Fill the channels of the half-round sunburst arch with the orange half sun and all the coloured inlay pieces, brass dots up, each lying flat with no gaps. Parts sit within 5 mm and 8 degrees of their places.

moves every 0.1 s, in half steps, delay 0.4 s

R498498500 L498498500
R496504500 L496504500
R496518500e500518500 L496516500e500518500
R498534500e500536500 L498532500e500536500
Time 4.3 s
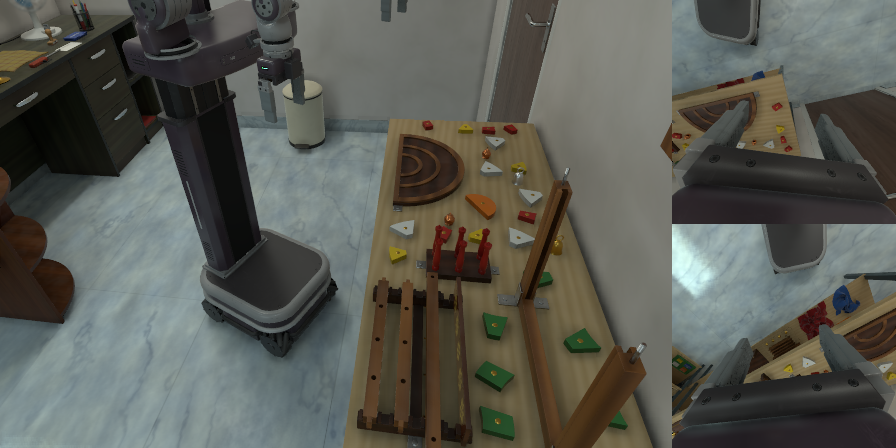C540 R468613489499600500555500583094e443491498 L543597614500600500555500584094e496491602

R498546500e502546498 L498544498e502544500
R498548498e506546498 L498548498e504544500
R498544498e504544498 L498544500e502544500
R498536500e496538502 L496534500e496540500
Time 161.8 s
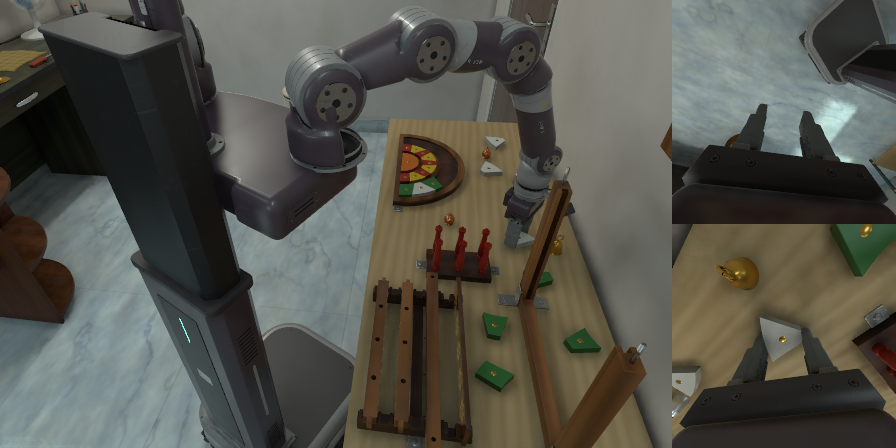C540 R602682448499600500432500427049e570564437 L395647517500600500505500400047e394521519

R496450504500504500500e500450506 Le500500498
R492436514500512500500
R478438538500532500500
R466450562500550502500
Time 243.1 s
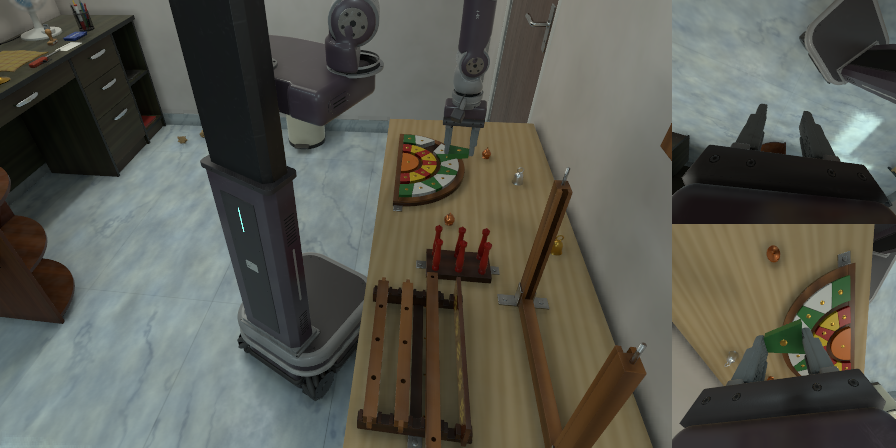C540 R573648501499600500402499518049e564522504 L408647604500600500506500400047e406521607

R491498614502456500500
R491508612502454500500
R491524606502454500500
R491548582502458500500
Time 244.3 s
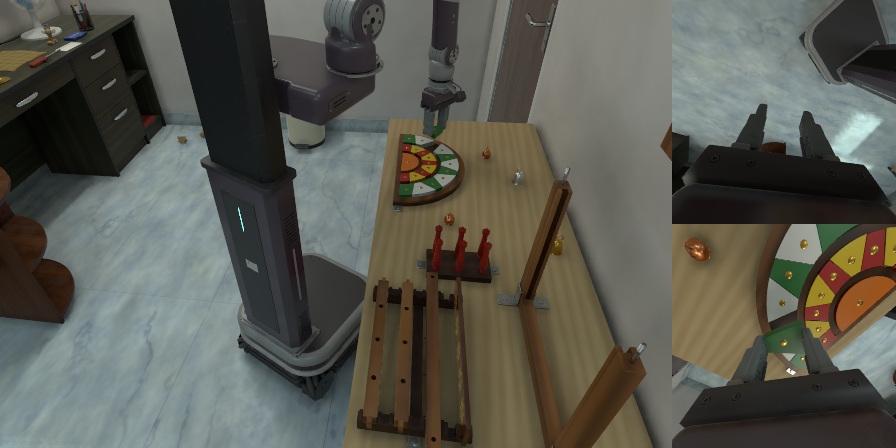C540 R570666552499600499422499438049e560540544 L408647604500600500506500400047e406521607

hold
hold
hold
R498500496
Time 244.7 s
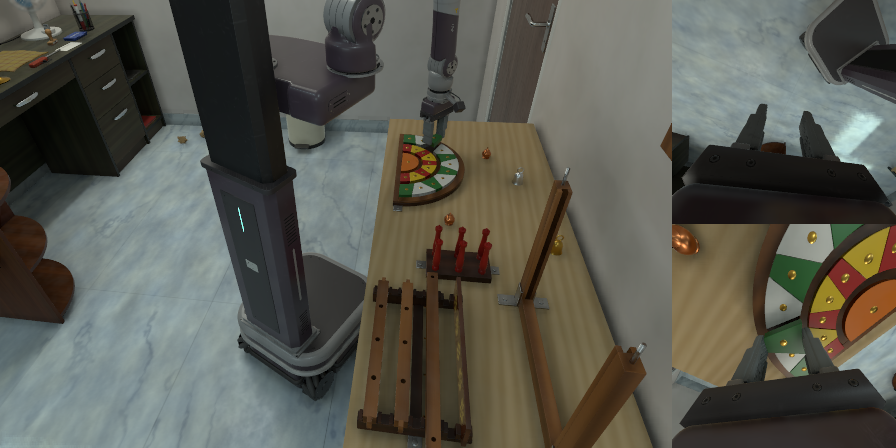C540 R570672552499600500423499436049e561546545 L408647604500600500506500400047e406521607

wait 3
R498508498
R496516496
R496514496
R500510500
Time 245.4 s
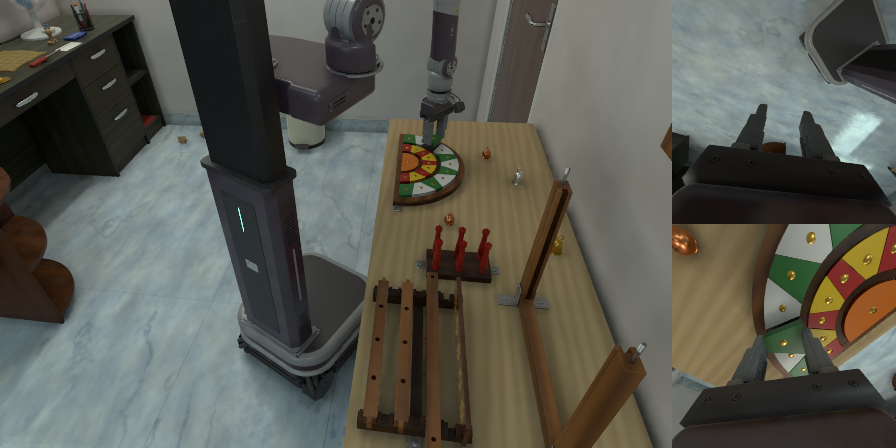C540 R570672552499600500423499436049e561546544 L408647604500600500506500400047e406521607

R502506502
R504500502
R504498502
R502500500
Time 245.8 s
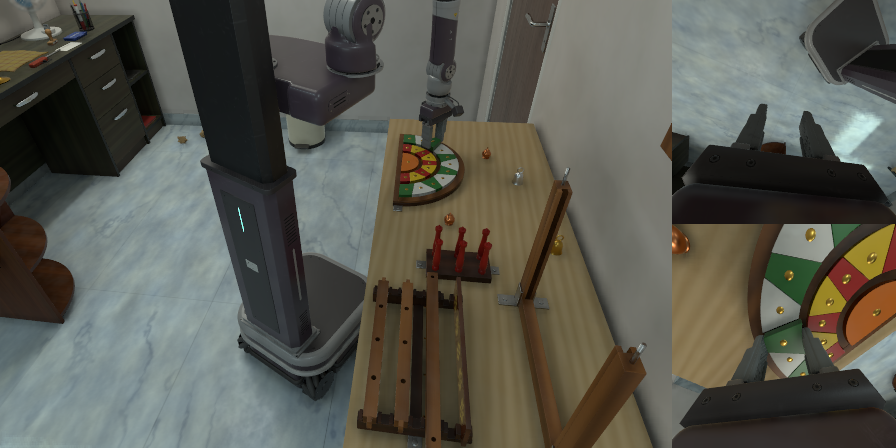C540 R569675552499600500423499436049e561548545 L408647604500600500506500400047e406521607

R500502498
R500502498
R498502498
R498502498
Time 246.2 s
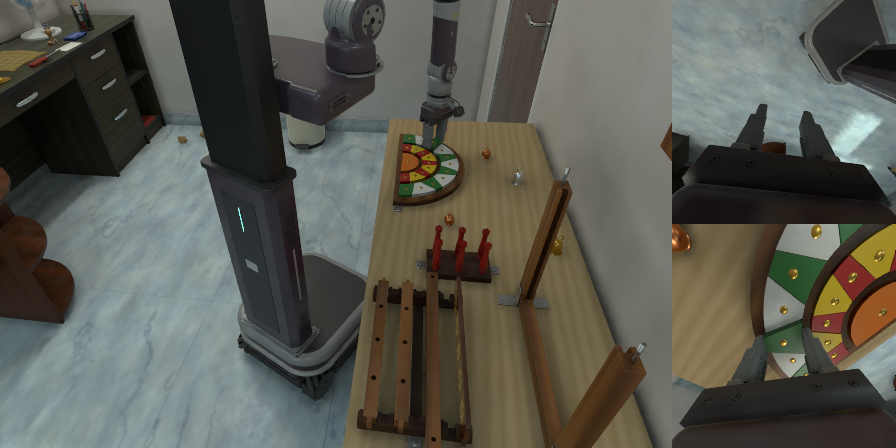C540 R570676553499600500423499436049e561550545 L408647604500600500506500400047e406521607

hold
hold
R498500496
hold
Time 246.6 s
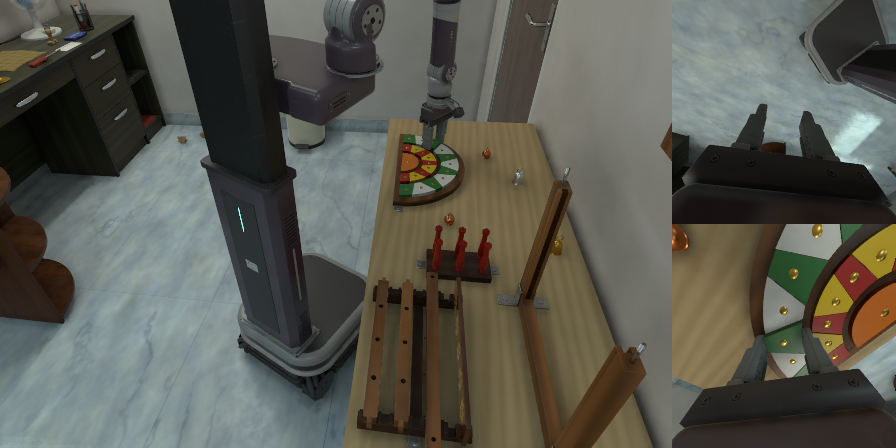C540 R570676553499600500423499436049e561550545 L408647604500600500506500400047e406521607

R500502498
R500504498
R500504498
R500506498
hold
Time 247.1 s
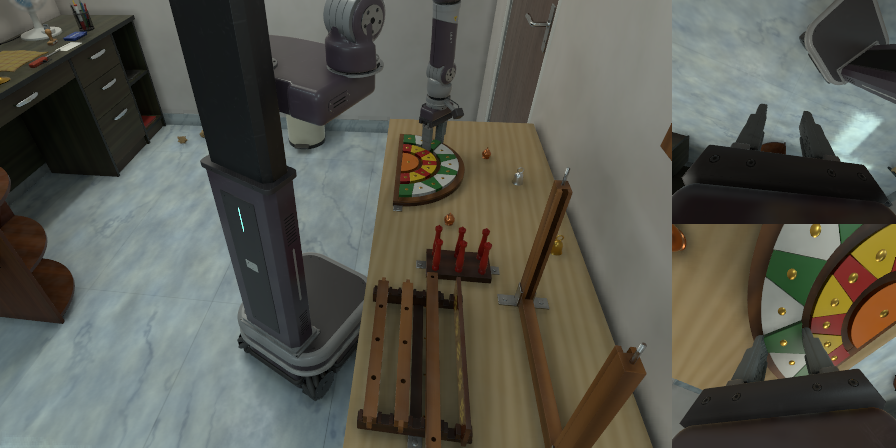C540 R570677552499600500423499436049e561551545 L408647604500600500506500400047e406521607

hold
R500500498500500500510
hold
hold
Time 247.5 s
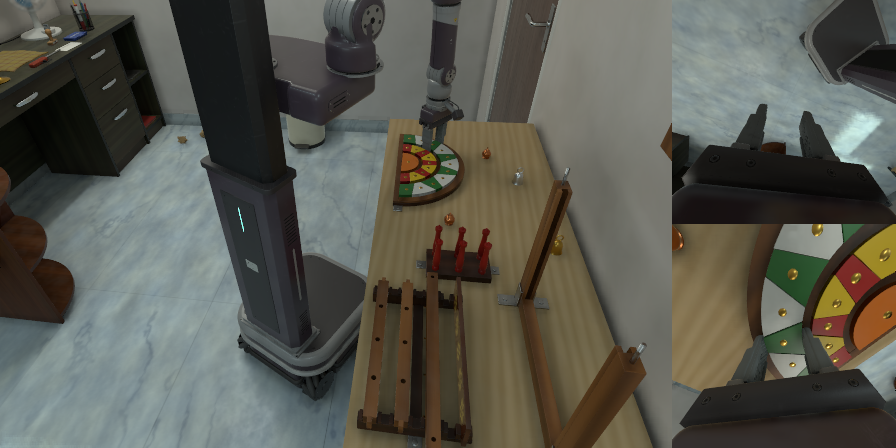C540 R570678552499600500423499436049e562552545 L408647604500600500506500400047e406521607

R500496500
R500494500500500500503
R500490498
R498486496
R498480498
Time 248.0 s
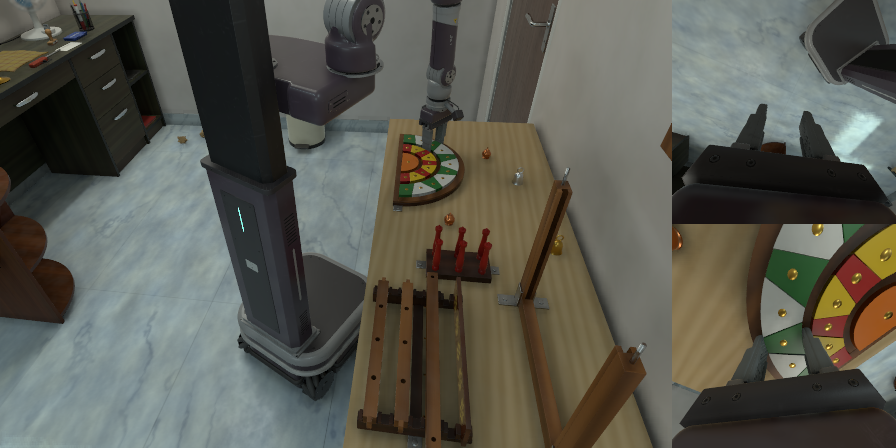C540 R570678552499600500423499436049e562552545 L408647604500600500506500400047e406521607

R500478498
R500484498
hold
hold
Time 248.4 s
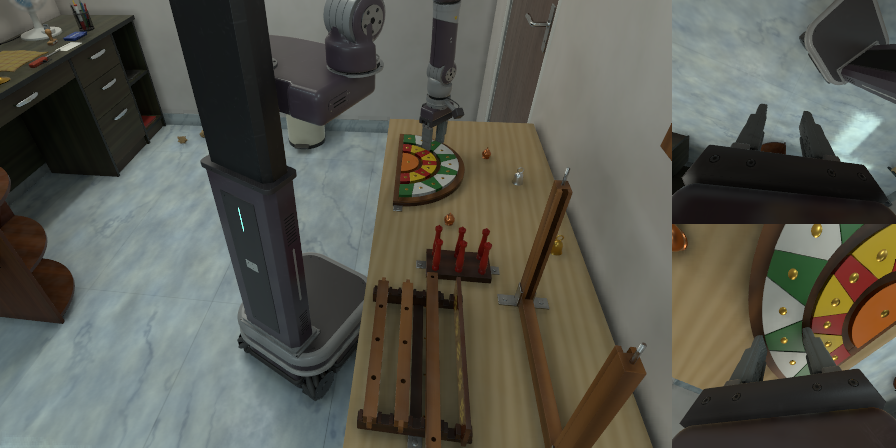C540 R570676552499600500423499436052e561550545 L408647604500600500506500400047e406521607

hold
R500486498500500500540
R500470496500500500540
R498456484500500500530
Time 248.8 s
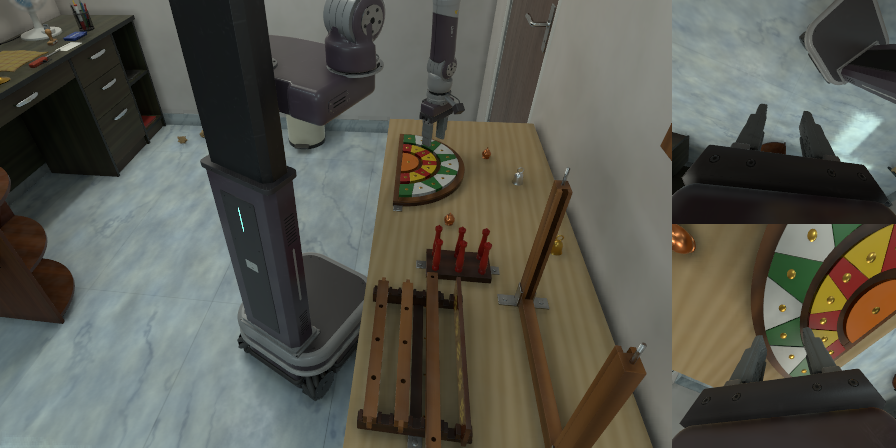C540 R570673552499600500423499436052e561547545 L408647604500600500506500400047e406521607

R496446472
R492442454
R490440438
R489440428
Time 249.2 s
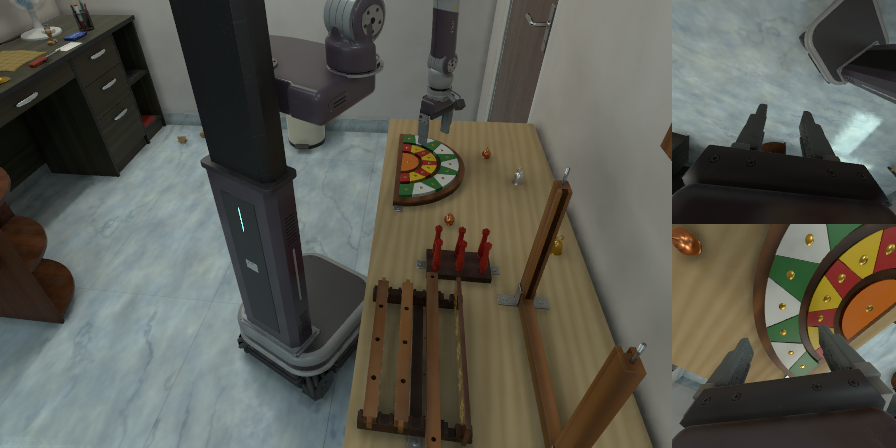C540 R570668551499600500423499436094e560542543 L408647604500600500506500400047e406521607

R489444428500502500500
R490456440
R492470456
R496486476
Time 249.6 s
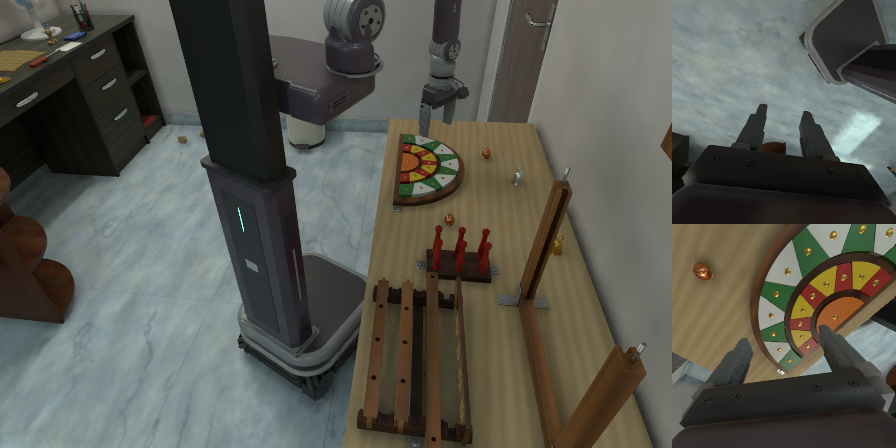C540 R568656541500600500423500436094e559532536 L408647604500600500506500400047e406521607

R500496492
hold
hold
hold
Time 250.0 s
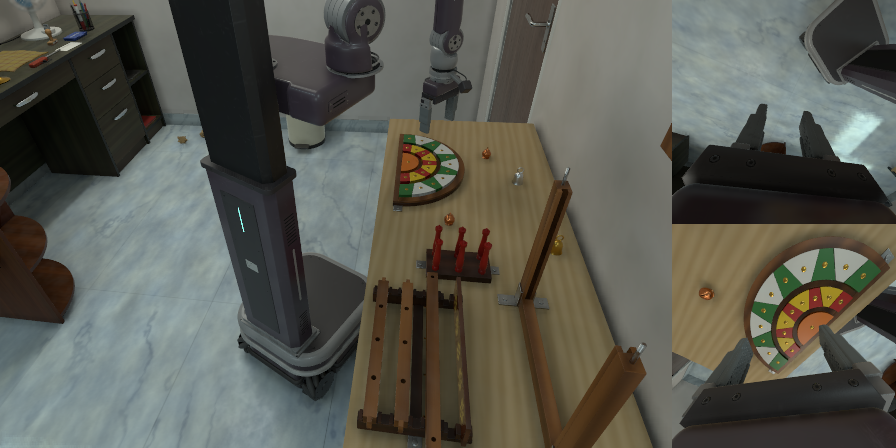C540 R566648530500600500423500437094e556521525 L408647604500600500506500400047e406521607

hold
hold
hold
hold
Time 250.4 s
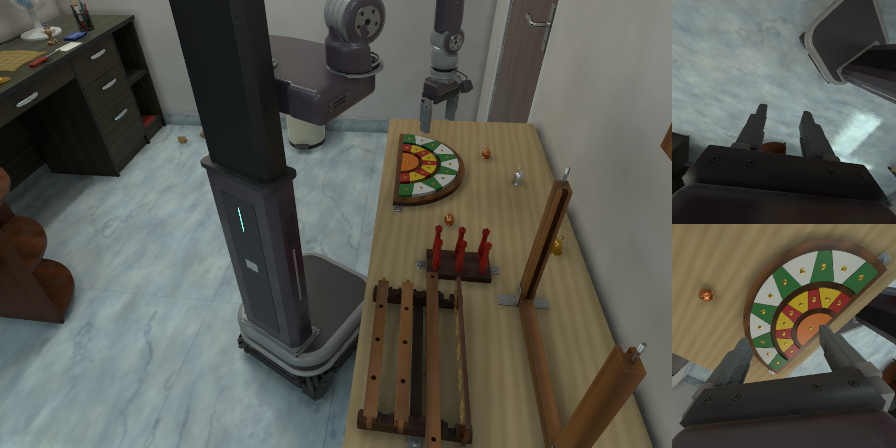C540 R566648530499600500423499437094e556521525 L408647604500600500506500400047e406521607

hold
hold
hold
hold
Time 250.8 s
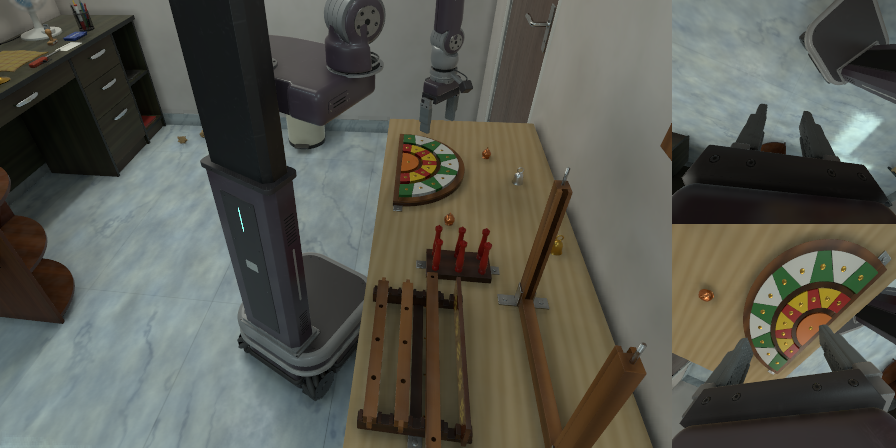C540 R566648530499600500423499437094e556521525 L408647604500600500506500400047e406521607

hold
hold
hold
hold
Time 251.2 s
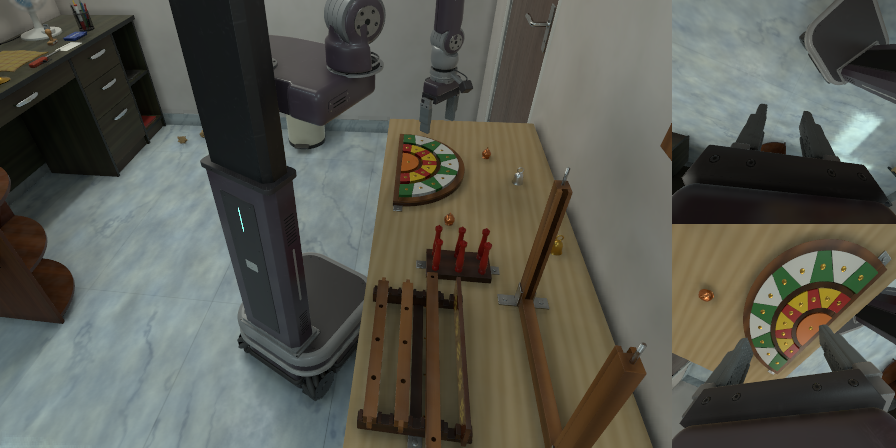C540 R566648530499600500423499437094e557521525 L408647604500600500506500400047e406521607

done
